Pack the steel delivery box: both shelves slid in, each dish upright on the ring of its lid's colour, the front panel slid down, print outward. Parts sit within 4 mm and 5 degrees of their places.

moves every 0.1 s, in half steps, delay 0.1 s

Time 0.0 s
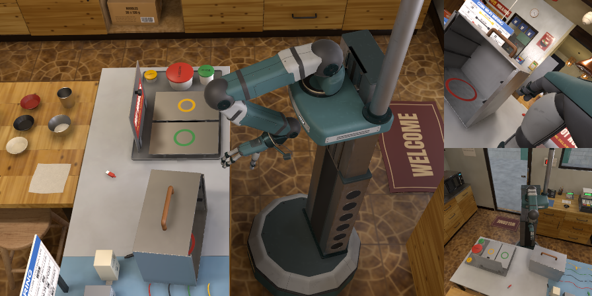C553 R500892527456588485414453479096t515488623i521606624m504606625e487796528

hold
B499500502
B498500508
B495500517
B493500526
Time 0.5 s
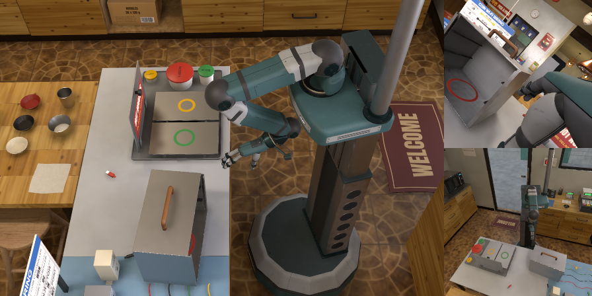C553 R502892526456588483414453477096t515488623i521606624m504606625e488796526

B491500533
B489500541
B486499548
R502500499 B484499555
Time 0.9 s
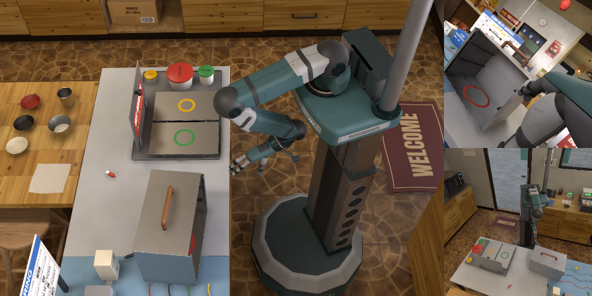C553 R510892518459588478418453467096t515488623i521606624m504606625e497796516

B482499561
B481499566
B480499571
B479498575
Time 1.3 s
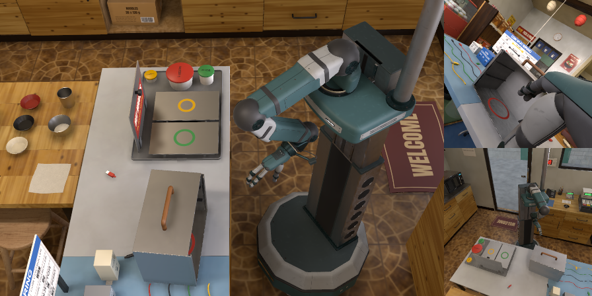C553 R526892507463588471426453452096t515488623i521606624m504606625e513796503

B477498579
B476498580
B476498582
B476498584
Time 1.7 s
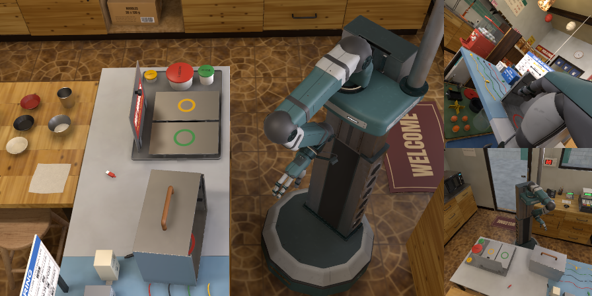C553 R549892499472588463440453435096t515488623i521606624m504606625e537796492

B476498583
B476498582
B477498580
B478498578
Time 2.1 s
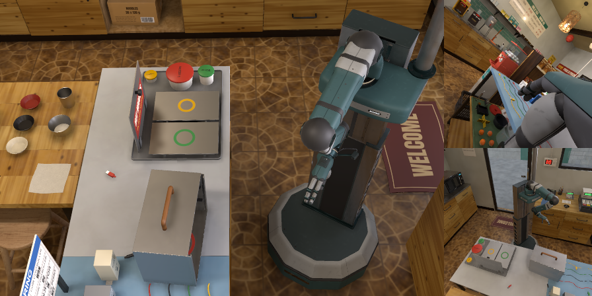C553 R574892496482588457457453422096t515488623i521606624m504606625e564796486

B479498575
B480498570
B481498566
B483498560
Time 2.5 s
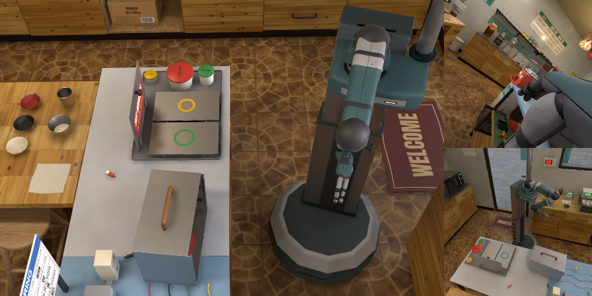C553 R595892498491588454475453415096t515488623i521606624m504606625e587796487

B484499554
B486499547
B488499541
B491499534
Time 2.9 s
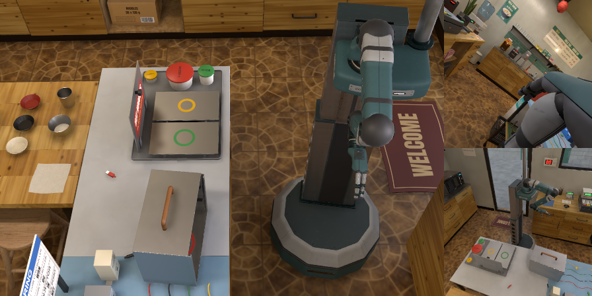C553 R608892503498588453488453412096t515488623i521606624m504606625e603796490

B493499525
R499500498 B495499517
B498499509
B503499504
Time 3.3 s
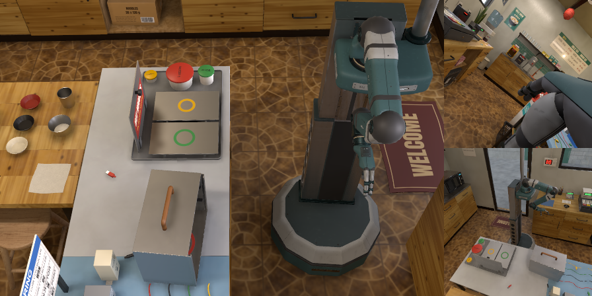C553 R613892505501588453492453412096t515488623i521606624m504606625e608796492

B513499505
B526500510
B539500516
B550501520
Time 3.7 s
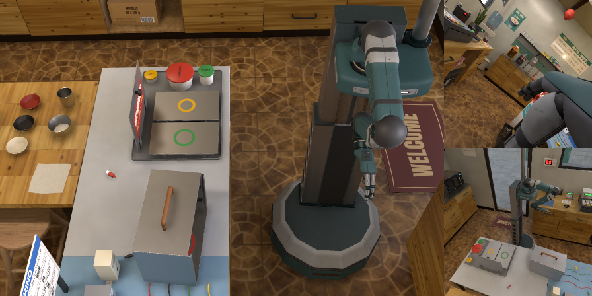C553 R614891495501588453494453412096t515488623i521606624m504606625e609796482

B557501522
B562501522
B564501522
B563502523
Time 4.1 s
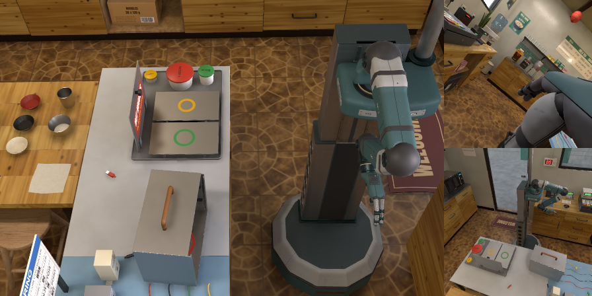C553 R617892469504588453498453412096t515488623i521606624m504606625e613796456

B560502522
B553502517
B543501513
B533501510
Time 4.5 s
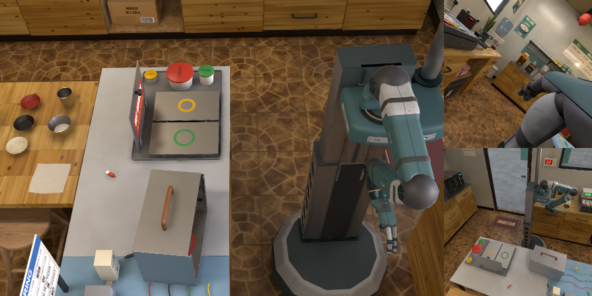C553 R622892446506588454503454411096t515488623i521606624m504606625e619796434

B520501506
B508501500
B500501487
B499501471
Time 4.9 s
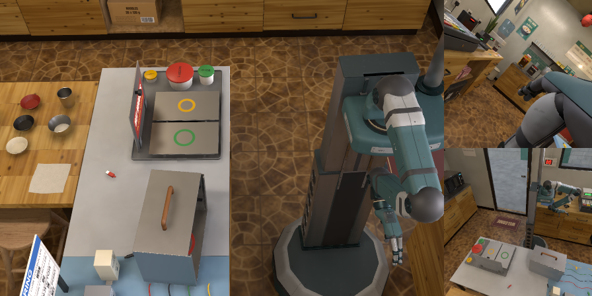C553 R623892442506588454503453412096t515488623i521606624m504606625e619796428

R498500501 B499501455
R496502497 B500501442
B500501434
R498498501 B500501430
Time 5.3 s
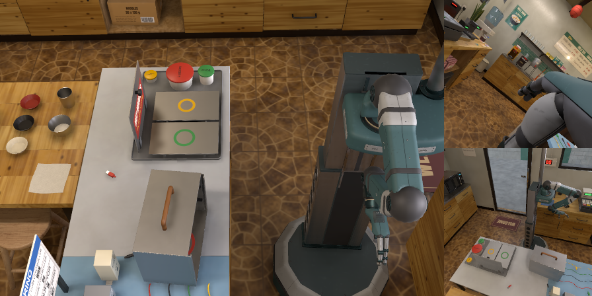C553 R609892441499588453489453412096t515488623i521606624m504606625e603796429

B500501431
B500501436
B500501446
B500501459
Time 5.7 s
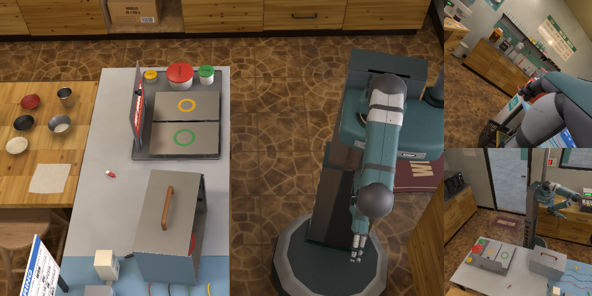C553 R592892443490588454472453416096t515488623i521606624m504606625e585795432

R501500502 B500501475
hold
R502500499
hold
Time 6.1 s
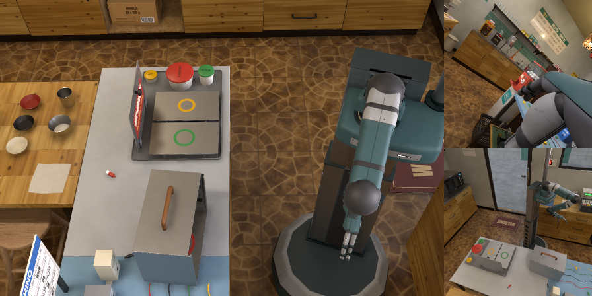C553 R589892445488588455469453417096t515488623i521606624m504606625e581796434

hold
hold
R475494512503510501500t500508501i500493501m500492500 B500500500
R448490525505522502500t500512501i500488501m500488500
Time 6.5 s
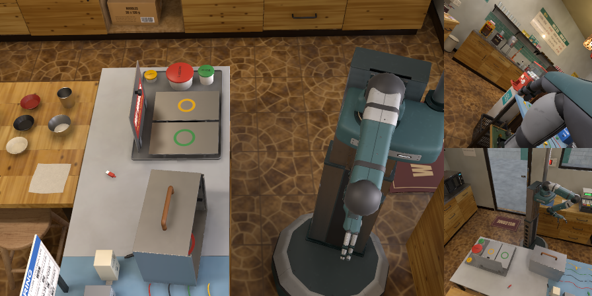C553 R587891445487589456467454418096t515490624i521604625m504604625e578795434

R427486537507532501500t500513501i500486501m500488500
R418484546505536502500t500512500i500489500m500488500
R415484549505538502500t500512500i500489500m500488500
R418486555504540503500t500512500i500489500m500488500
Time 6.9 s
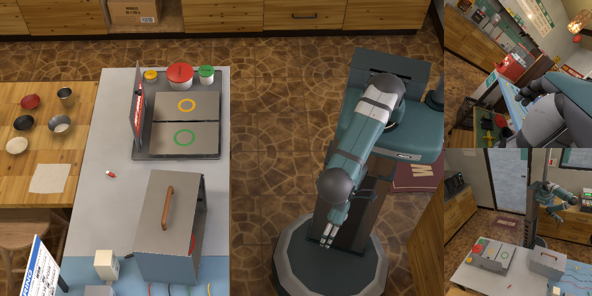C553 R570888455476590465447457427066t515506624i521587626m504588625e558791444

R419484558504540503500t500512500i500489500m500488500
R419484563502540504500t500511500i500488500m500488500
R422484564502538504500t500509500i500488500m500488500
R444488549502528504500t500509500m500489500
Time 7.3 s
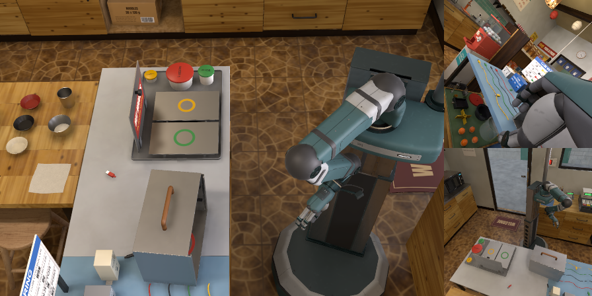C553 R553885468465590475429457444038t515520625i521572626m504573625e539786462

R474494524501514502500t500509500i500494500m500495500
Rt500503500i500496500m500496500
Rt500501500i500498500m500499500
Rt500504499i500495499m500497499
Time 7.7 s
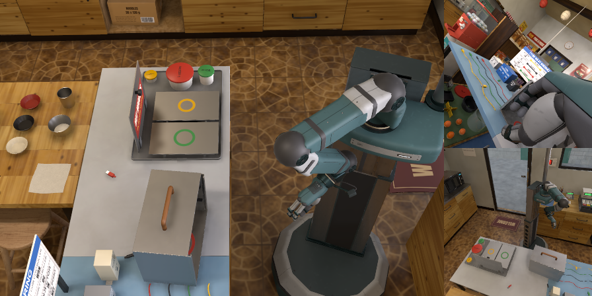C553 R550884471463590477426456448025t515526625i521566626m504566625e536785466

R496500500t500501500i500499500m500499500
R472492489496502502500t500502500
R445484473495506503500i500502500
R422476462493506503500
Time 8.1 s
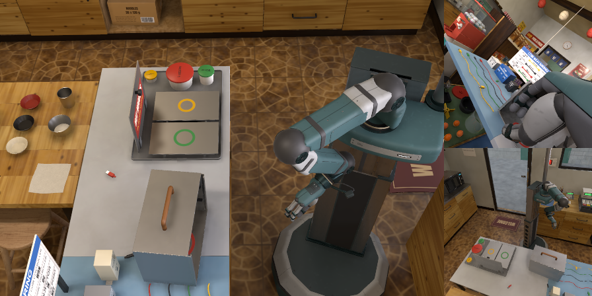C553 R544883468462589476426455451022t515528624i521565626m504565625e536780467

R409470462491508504500
R401468474492512506500
R401466492492516506500
R406466520492522506500
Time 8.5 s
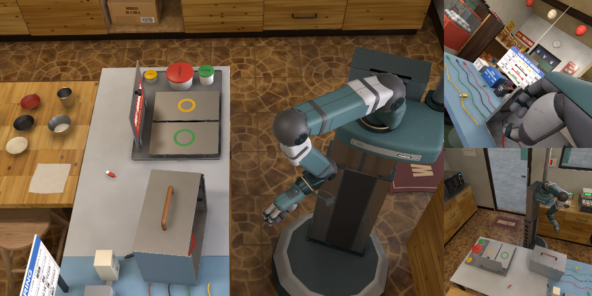C553 R523876462456586474424449460022t515529624i521565625m504565625e534764473

R410468549492526506500
R419470567494528505500
R426472577495528504500
R431474584496528506500
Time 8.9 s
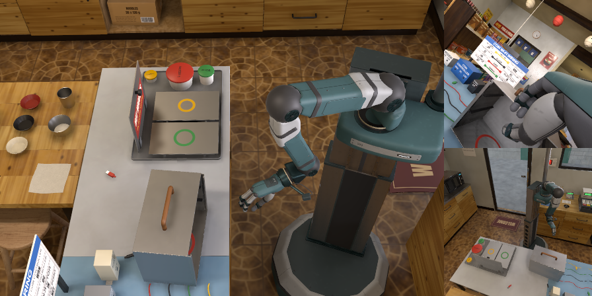C553 R505869475449583479420445478022t515529624i521565625m504565625e530757488

R436474590496528506500
R446478596496528506500
R455480601496528506500
R464484606498528505500
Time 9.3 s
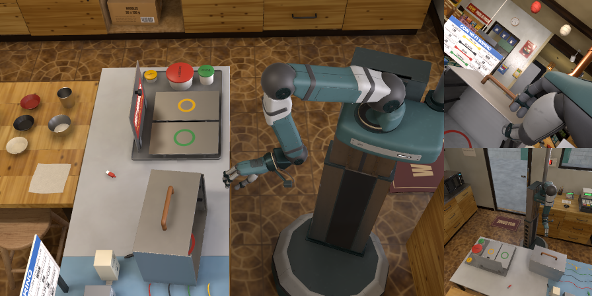C553 R493864494442580487419441497022t515529624i521565625m504565625e528753504

R474488608498528505500
R482490611498528505500
R488492614498528505500
R495492615500528504500
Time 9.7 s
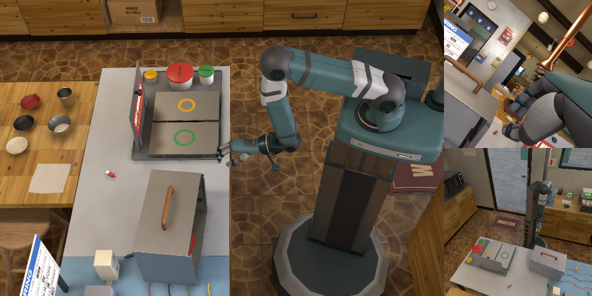C553 R488862518437578498423438514022t515529624i521565625m504565625e528752520

R500494613500528504500
R505496613500528504500
R507498612500528504500
R508500614500528504500
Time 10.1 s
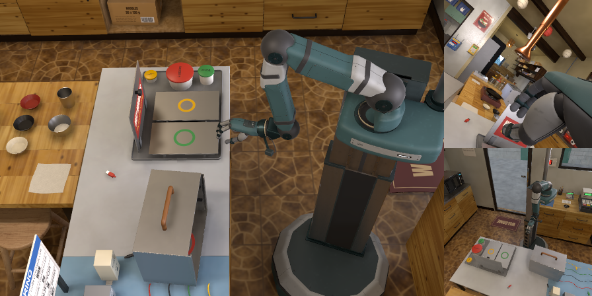C553 R488861542436576510429436530022t515529624i521565625m504565625e530752535

R509500613500526504500
R509498613500526504500
R509498611500524504500
R509498602502522504500
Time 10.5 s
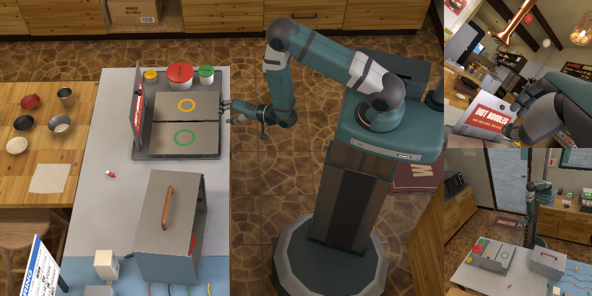C553 R489861566436574522438434543022t515529624i521565625m504565625e535753549

R509500584502518504500
R506500550
hold
hold
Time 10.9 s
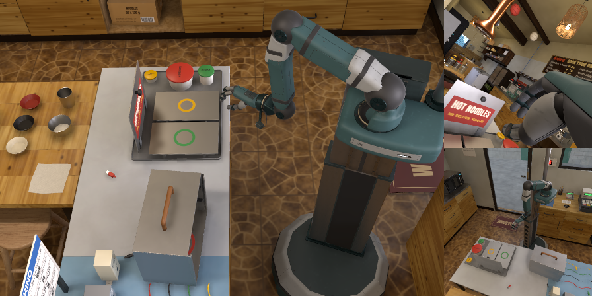C553 R490861577437573527443433547022t515529624i521565625m504565625e538754555

R503500501500500500500
R501500502
hold
R500498500
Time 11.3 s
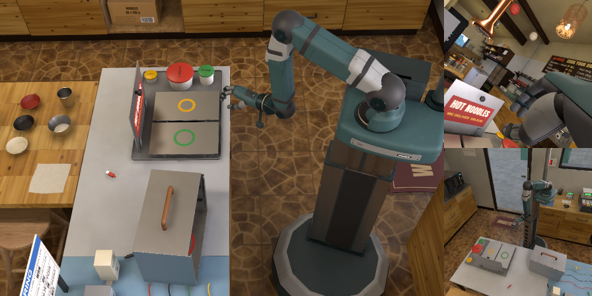C553 R490861578437573528443433547022t515529624i521565625m504565625e538754555

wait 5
Re508500494
Re510500493
Re510500493
Re510500493
Re510500493
Re510500493
Re510500493
Re510500493
Re510500493
Re510500493
Re510500493
Re510500493
Re510500493
Re510500493
Re510500493
Re510500493
Re510500493
Re510500493
hold
hold
R500468500
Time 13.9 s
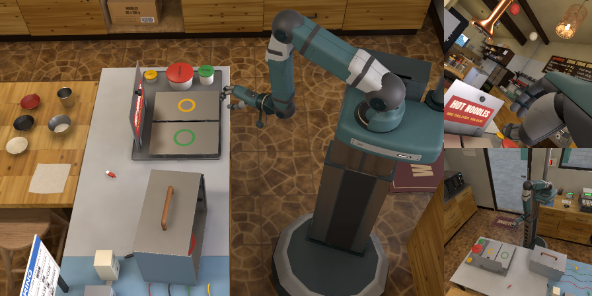C553 R491860577437573528443433547022t515529624i521565625m504565625e538753555

R501434502
R503408501500500500500
R503396501
R502388499
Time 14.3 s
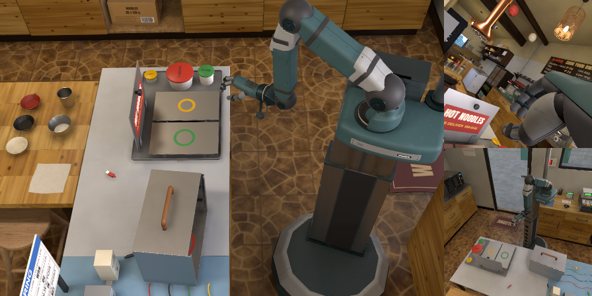C553 R491843578437573528443433547022t515529624i521565625m504565625e546736551

R502388499
R501390502
R501390502
R503390501500500500500
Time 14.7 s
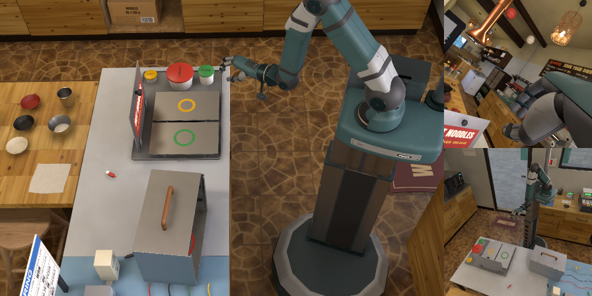C553 R491819578437573528443433547022t515529624i521565625m504565625e562715541

R503388501
R501388502
R501390502
R501390502
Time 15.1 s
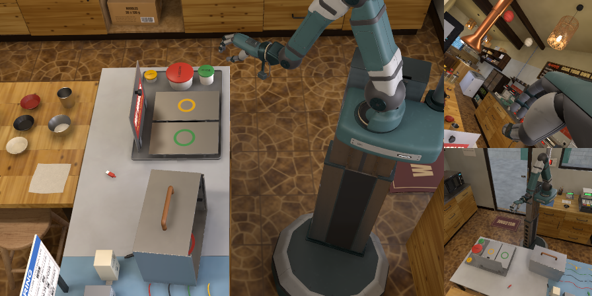C553 R491795578437573528443433548022t515529624i521565625m504565625e583702529

R501388502500500500500
R501388502
R502392499
R502402499
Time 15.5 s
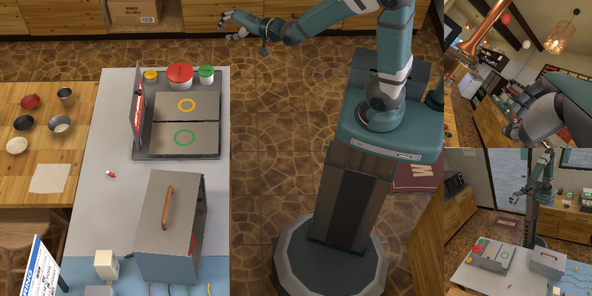C553 R492771578437573528443433548022t515529624i521565625m504565625e601697517

R501418502
R499452503
R498484501
hold
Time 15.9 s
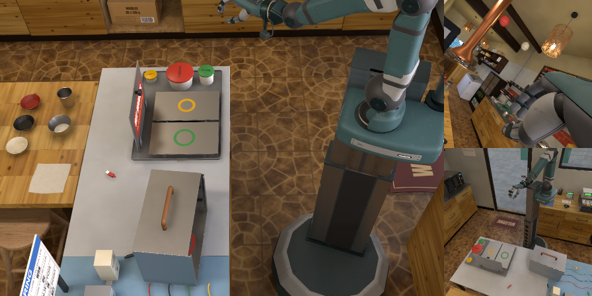C553 R492760578438573528443433548022t515529624i521565625m504565625e608697513

hold
hold
R502504499
R500510500e500510500
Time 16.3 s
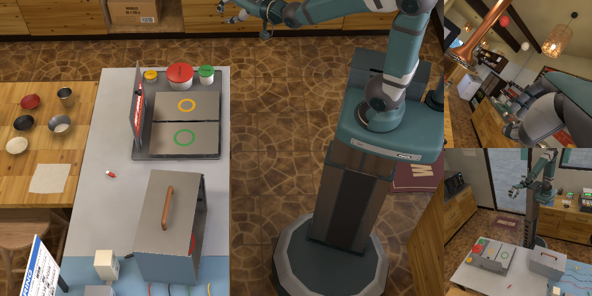C553 R492760578437573528443433548022t515529624i521565625m504565625e608697513

R500516500e500518500
R500522500e502524499
R500528500e500530500
R501534502e500536500
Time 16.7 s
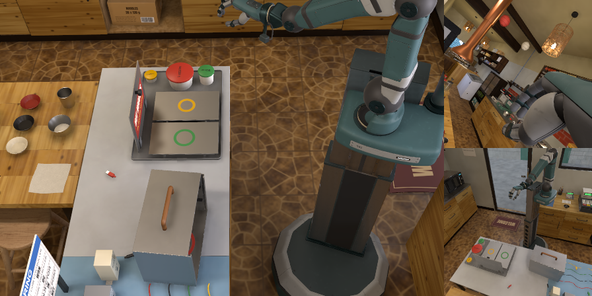C553 R492765578437573528443433548022t515529624i521565625m504565625e608702513

R501540502e500540500
R500546500e498542501
R500552500e495542503
R500548500e495542503
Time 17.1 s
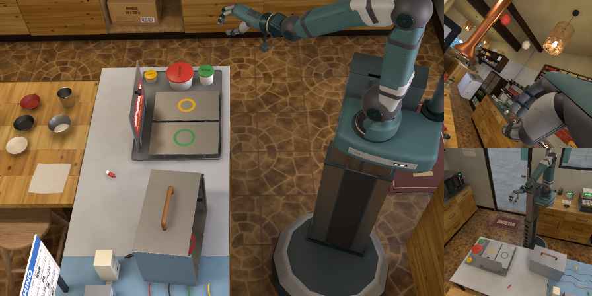C553 R492775578437573528443433548022t515529624i521565625m504565625e607710514

R500546500500500500500e498542501
R500540500e500542500
R500540500e500542500
R500540500e500542500
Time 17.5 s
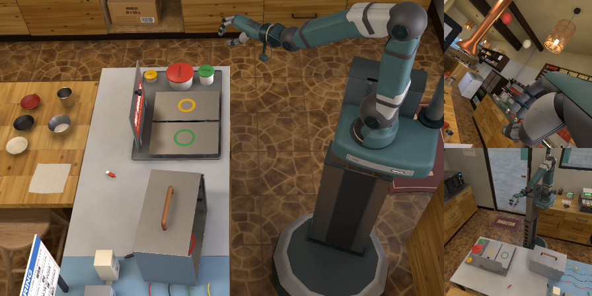C553 R492784578437573528444433548022t515529624i521565625m504565625e607719514

R500542500e500542500
R500542500e500542500
R500540500e500542500
R500542500e500542500
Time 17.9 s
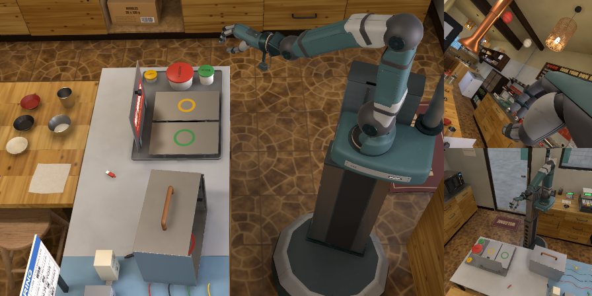C553 R492793578437573528443433548022t515529624i521565625m504565625e607728514

R500540500e500542500
R500540500e500542500
R500542500e500542500
R500542500e500542500
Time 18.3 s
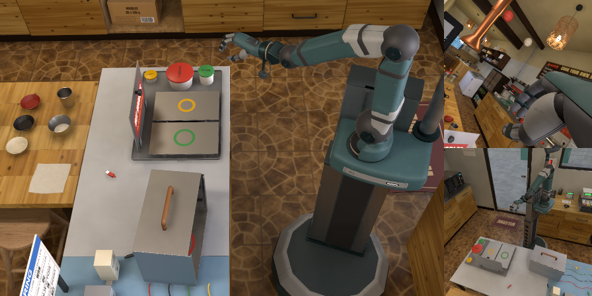C553 R492802578437573528444433548022t515529624i521565625m504565625e607737514

R500542500e500542500
R500540500e502542499
R500542500e500542500
R500542500e500542500
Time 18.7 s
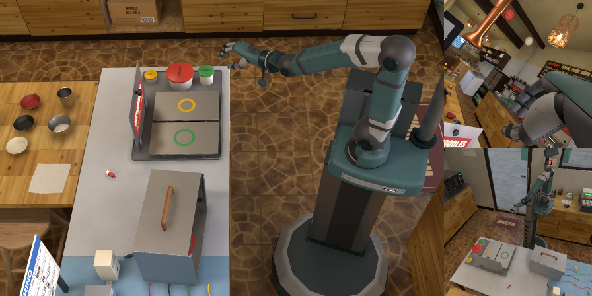C553 R492811578437573528444433548022t515529624i521565625m504565625e607746514

R500542500e500542500
R500542500e500542500
R500542500e500542500
R500540500e500542500
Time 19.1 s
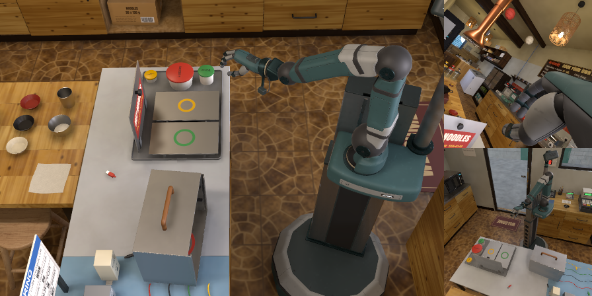C553 R492821578437573528444433548022t515529624i521565625m504565625e607756514

R500542500e500542500
R500540500e500542500
R500542500e500542500
R500542500e500542500
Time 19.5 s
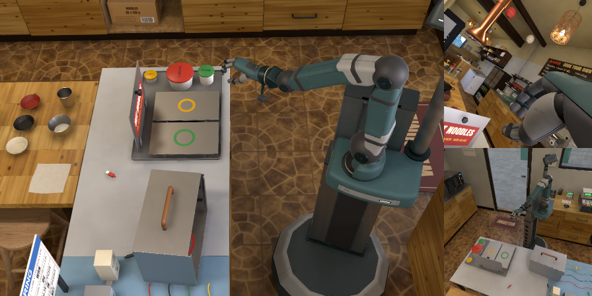C553 R492829578437573528444433548022t515529624i521565625m504565625e607765514

R500544500e500542500
R500542500e500542500
R500540500e500542500
R500542500e500542500
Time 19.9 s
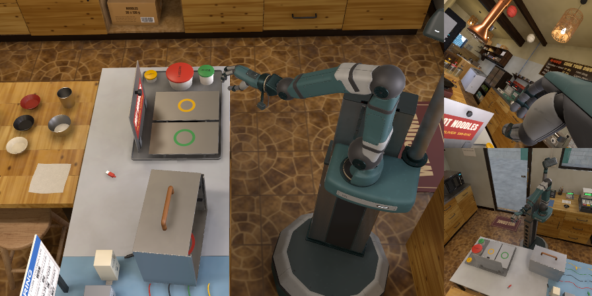C553 R492839578437573528444433548022t515529624i521565625m504565625e607774514

R500542500e500542500
R500542500e500542500
R500540500e500542500
R500540500e500542500
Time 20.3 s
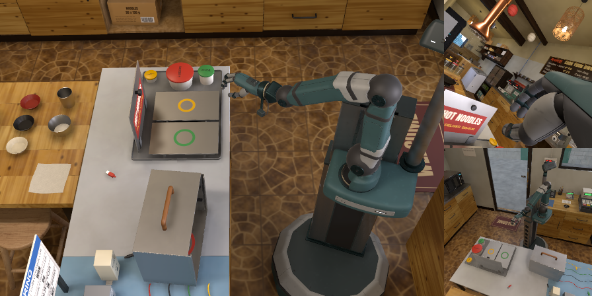C553 R492848578437573528444433548022t515529624i521565625m504565625e607783514

R500542500e500542500
R500540500e502542499
R500536500e504542498
R500530500e507542497
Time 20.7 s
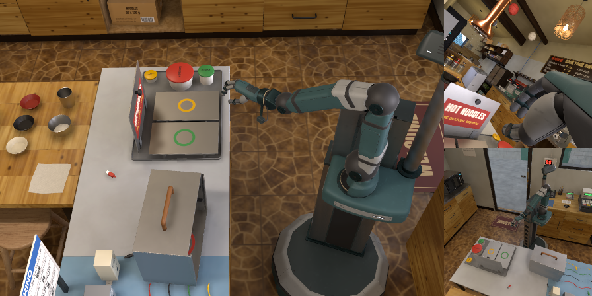C553 R492856578437573528444433548022t515529624i521565625m504565625e607792514

R500524500e505532497
R500516500e502518499
R500508500e500508500
hold
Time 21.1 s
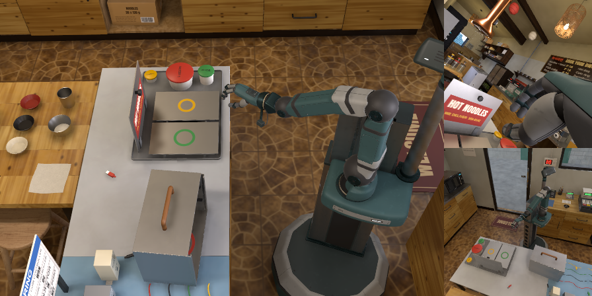C553 R492860578437573528443433548022t515529624i521565625m504565625e608797513

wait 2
R500502500
hold
R500502500
R500508500e500506500
R500518500e500516500
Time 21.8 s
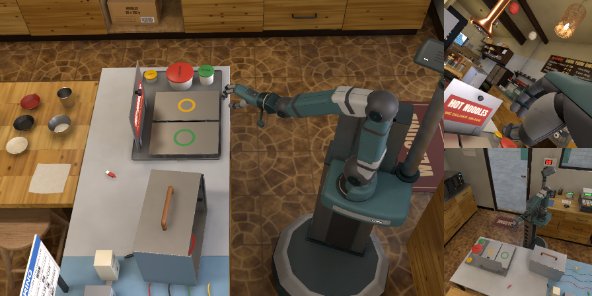C553 R492860578437573528444433548022t515529624i521565625m504565625e608797513

R500528500e500528500
R500536500e500536500
R500544500e498540501
R500550500e495542503
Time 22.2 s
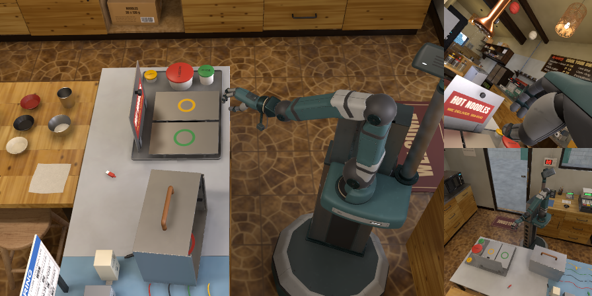C553 R492867578437573528444433548022t515529624i521565625m504565625e607804513

R500550500e496542502
R500546500e498542501
R500544500e498542501
R500542500e500542500
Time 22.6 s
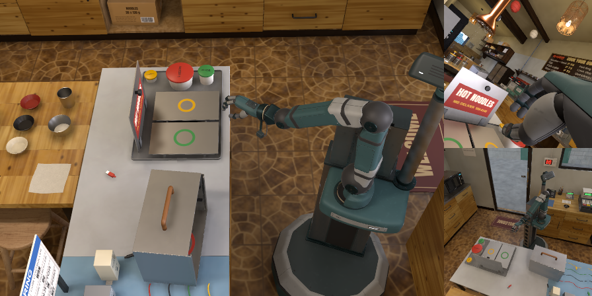C553 R492877578437573528443433548022t515529624i521565625m504565625e607813514

R500538500e502542499
R500540500e500542500
R500544500e498542501
R500542500e500542500
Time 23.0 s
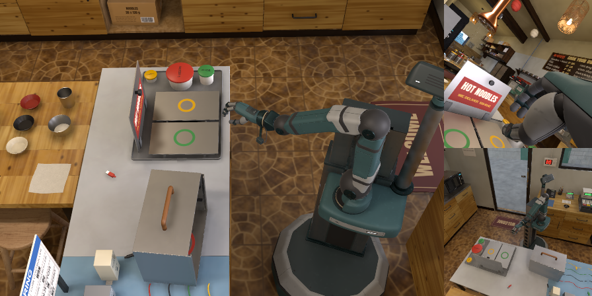C553 R492886578437573528443433548022t515529624i521565625m504565625e607822514

R500542500e500542500
R500540500e500542500
R500542500e500542500
R500538500e502542499
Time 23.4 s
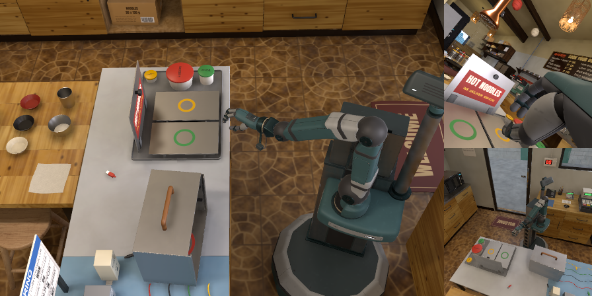C553 R492895578437573528443433548022t515529624i521565625m504565625e607831514

R500540500e502542499
R500544500e498542501
R500544500e498542501
R500540500e500542500
